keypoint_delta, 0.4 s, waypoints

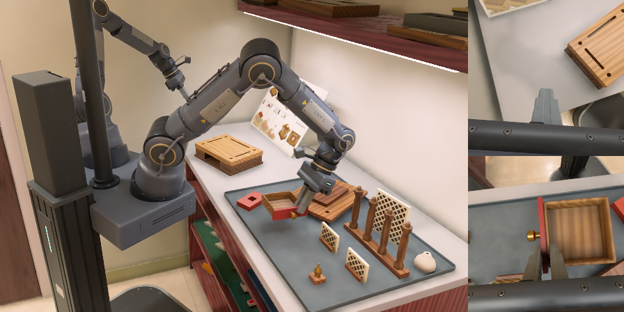R 190 616 982, -42 89 -16, -33 1 94, 11. L -185 520 1666, 50 86 2, -4 4 -100, 0. Base. Camera 707, 0 42 91, 100 -1 0

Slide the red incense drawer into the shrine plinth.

R444499610475497557500496538 L500500500
